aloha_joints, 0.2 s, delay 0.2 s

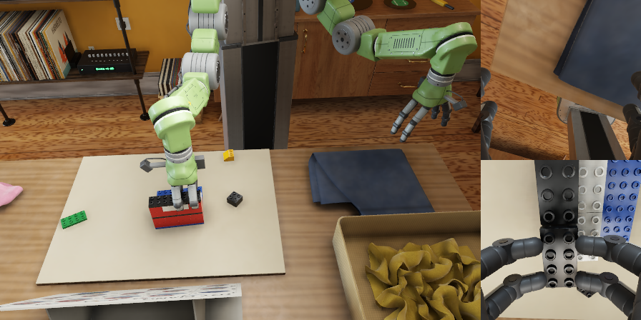R joints 19 -8 64 55 123 144 -69, 491 -339 108, 0 0 -100, -99 12 0, 26, tips 18 -22 130, 18 20 130, -18 20 130, -18 -21 130. L joints 21 -28 82 62 115 155 -164, 427 327 143, 0 0 -100, 20 -98 0, 126, tips 18 74 147, 18 -74 147, -18 -74 147, -18 74 147. Torso joints 731. Base. Camera 1099 -332 824, -69 15 -71, 23 97 -2
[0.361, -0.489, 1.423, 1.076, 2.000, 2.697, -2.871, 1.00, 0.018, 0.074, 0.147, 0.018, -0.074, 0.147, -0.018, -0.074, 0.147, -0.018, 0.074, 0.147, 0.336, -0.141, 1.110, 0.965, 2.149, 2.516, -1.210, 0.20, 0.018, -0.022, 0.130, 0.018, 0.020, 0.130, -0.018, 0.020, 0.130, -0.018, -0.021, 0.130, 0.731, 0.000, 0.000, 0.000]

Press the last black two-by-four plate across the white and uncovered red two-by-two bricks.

[0.360, -0.488, 1.422, 1.076, 1.999, 2.697, -2.870, 1.00, 0.018, 0.074, 0.147, 0.018, -0.074, 0.147, -0.018, -0.074, 0.147, -0.018, 0.074, 0.147, 0.340, -0.137, 1.084, 0.977, 2.168, 2.492, -1.194, 0.09, 0.018, -0.017, 0.127, 0.018, 0.010, 0.125, -0.018, 0.010, 0.125, -0.018, -0.009, 0.124, 0.731, 0.000, 0.000, 0.000]
